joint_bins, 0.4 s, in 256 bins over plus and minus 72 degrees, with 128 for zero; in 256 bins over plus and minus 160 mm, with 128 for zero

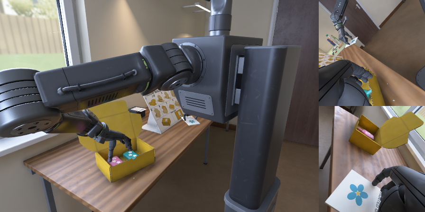R joints -10 77 -17 111 -82 43 126, 372 -320 142, 0 0 -100, 47 88 0, 38, tips 13 8 100, 17 79 100, 6 38 53, -9 36 47, -19 35 43. L joints 50 83 -85 124 111 -40 -73, 307 228 169, 0 -11 -99, -1 99 -11, 80, tips 12 7 104, 18 -85 105, 3 -86 105, -11 -86 102, -23 -82 89. Torso joints 810. Base. Camera -250 559 552, 68 -67 -29, -70 -71 -1

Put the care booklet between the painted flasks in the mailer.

128 128 128 128 128 128 128 76 128 127 128 128 128 128 128 128 128 128 128 128 128 128 128 128 128 128 128 128 128 128 253 128 128 128 128 128 128 128 128 128 128 128 128 128 128 128 128 119 196 124
